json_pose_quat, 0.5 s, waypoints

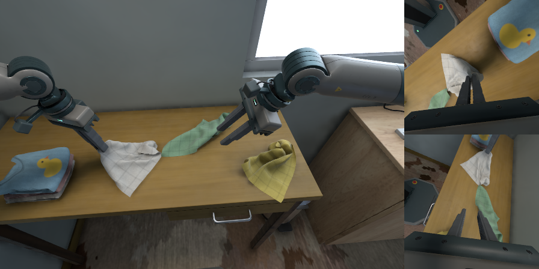R 499 -99 997, 17 50 -85, 96 10 24, 35. L 531 276 939, 5 -16 -99, 42 90 -13, 7. Base. Head -5 49. Camera 133 -6 1425, 65 -5 -75, -8 -100 0
{"right": {"position": [0.499, -0.099, 0.997], "rotation": [0.101, -0.622, -0.734, -0.253], "gripper": 0.035}, "left": {"position": [0.531, 0.276, 0.939], "rotation": [0.040, 0.214, 0.973, -0.074], "gripper": 0.007}, "base": [0.000, 0.000, 0.000], "head": [-0.081, 0.851]}

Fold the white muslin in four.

{"left": {"position": [0.532, 0.232, 1.011], "rotation": [0.085, 0.305, 0.938, -0.141], "gripper": 0.004}, "head": [-0.082, 0.851]}
